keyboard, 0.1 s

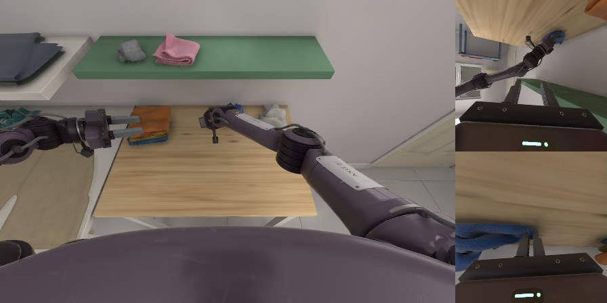R -82 640 577, -14 76 64, -97 4 -25, 7. L -280 396 341, 86 31 40, -42 0 91, 40. Base. Head 0 58. Camera 662, 0 85 53, 100 0 0

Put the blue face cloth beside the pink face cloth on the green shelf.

R> a1 r10 s2 x2
